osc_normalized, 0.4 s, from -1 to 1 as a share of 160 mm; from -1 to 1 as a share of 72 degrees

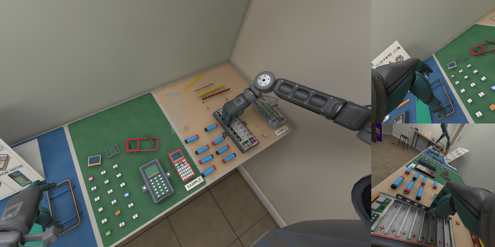R 383 -341 866, -8 12 -99, 17 98 10, 0, tips 16 42 125, 17 54 126, 6 45 63, -10 43 56. L 367 312 980, 0 1 -100, -100 0 0, 96, tips 15 12 123, 21 -106 124, 4 -106 125, -13 -107 122. Base. Camera 184 50 1499, 39 -30 -87, -51 -86 7

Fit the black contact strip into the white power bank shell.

[-0.007, -0.009, -0.057, 0.003, -0.053, -0.001, 1.00, 0.000, 0.000, 0.000, 0.000, 0.000, 0.000, 0.000, 0.000, 0.000, 0.000, 0.000, 0.000, 0.000, 0.000, 0.000, 0.000, 0.000, 0.000, -1.00, 0.000, 0.000, 0.000, 0.000, 0.000, 0.000, 0.000, 0.000, 0.000, 0.000, 0.000, 0.000, 0.000, 0.000, 0.000]
